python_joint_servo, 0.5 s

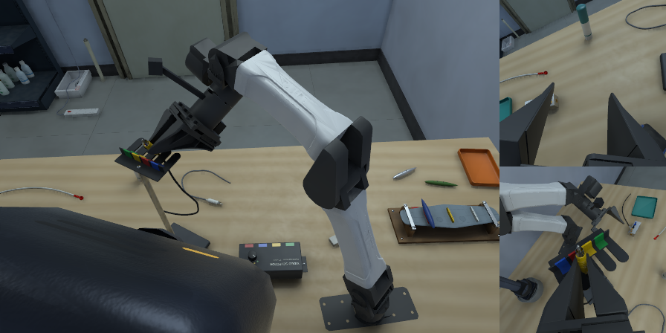R joints 39 26 47 88 33 112, 278 87 349, -39 76 -52, 89 46 0, 11. L joints -53 -47 161 34 39 99, 282 327 118, 82 -21 -53, -47 -78 -42, 75. Camera -151 -69 759, 65 -2 -76, -11 -99 -6
right.servo_j([0.677, 0.459, 0.820, 1.539, 0.579, 1.951])
right.gripper.move(0.011)
left.servo_j([-0.921, -0.826, 2.816, 0.600, 0.673, 1.721])
left.gripper.move(0.075)

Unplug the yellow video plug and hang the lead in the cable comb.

right.servo_j([0.677, 0.456, 0.849, 1.525, 0.570, 1.948])
right.gripper.move(0.001)
